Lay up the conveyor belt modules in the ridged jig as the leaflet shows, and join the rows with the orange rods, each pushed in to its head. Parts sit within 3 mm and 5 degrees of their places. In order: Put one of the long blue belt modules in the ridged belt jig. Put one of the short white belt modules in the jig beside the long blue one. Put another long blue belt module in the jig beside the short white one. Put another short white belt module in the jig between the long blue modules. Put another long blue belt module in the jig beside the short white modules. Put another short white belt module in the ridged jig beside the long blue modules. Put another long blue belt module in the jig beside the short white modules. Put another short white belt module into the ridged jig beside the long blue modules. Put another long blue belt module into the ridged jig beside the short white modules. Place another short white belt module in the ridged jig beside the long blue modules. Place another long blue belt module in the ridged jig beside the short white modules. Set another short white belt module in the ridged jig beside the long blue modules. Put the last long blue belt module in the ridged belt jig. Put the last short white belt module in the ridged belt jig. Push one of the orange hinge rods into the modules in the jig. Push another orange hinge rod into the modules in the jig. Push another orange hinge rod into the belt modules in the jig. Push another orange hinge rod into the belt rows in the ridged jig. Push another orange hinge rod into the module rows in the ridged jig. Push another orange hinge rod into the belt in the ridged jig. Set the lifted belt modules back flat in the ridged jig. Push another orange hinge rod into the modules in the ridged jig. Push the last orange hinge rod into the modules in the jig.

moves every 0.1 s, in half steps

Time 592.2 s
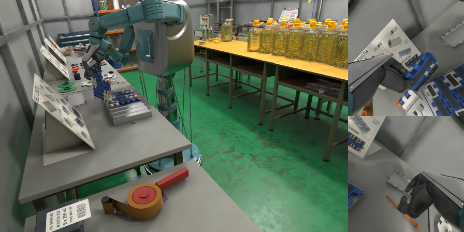C526 R366600606503600492405500469007t518531606i518563608m506543574e398583684 L397571539522597513582474552009t523465624i521440626m504442625e476506524

Lt495469485m500507496
hold
B500501501
B501501503
B501502504
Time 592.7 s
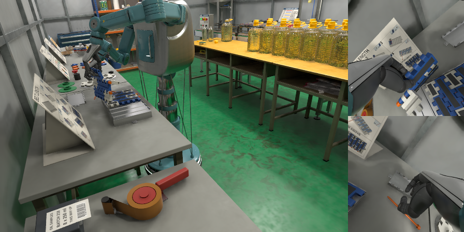C526 R367600605503600492405500469007t518531606i518563608m506543574e397583683 L398571538522597513581474552009t523465624i521440626m503442624e477506524

B500502504
B500502505
B500502506
B501503507
B501504507
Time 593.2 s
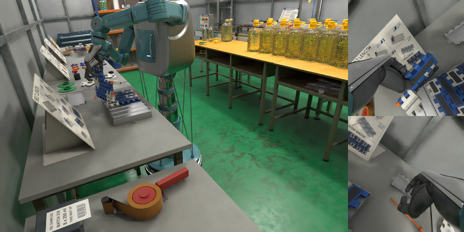C526 R368600602503600492406500467007t518531606i518563608m506543574e397583680 L400571535522597514580474554009t522465624i521440626m503442624e480506522

B500504507
B500504508
B501503509
B501503509
B501504508
